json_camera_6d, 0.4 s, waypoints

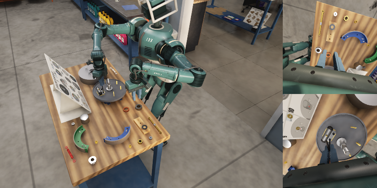R -259 -70 1291, 0 75 66, 30 -63 71, 4. L -27 18 1092, -1 74 68, -86 34 -38, 22. Base. Camera 947, 1 -75 -67
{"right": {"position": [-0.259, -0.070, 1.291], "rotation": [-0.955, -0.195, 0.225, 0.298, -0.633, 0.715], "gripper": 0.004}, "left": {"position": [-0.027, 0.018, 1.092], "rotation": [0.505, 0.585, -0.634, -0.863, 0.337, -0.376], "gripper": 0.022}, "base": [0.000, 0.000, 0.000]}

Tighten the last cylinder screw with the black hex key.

{"right": {"position": [-0.259, -0.073, 1.287], "rotation": [-0.958, -0.195, 0.209, 0.286, -0.637, 0.716], "gripper": 0.000}, "left": {"position": [-0.027, 0.018, 1.092], "rotation": [0.505, 0.585, -0.635, -0.863, 0.337, -0.376], "gripper": 0.022}, "base": [0.000, 0.000, 0.000]}
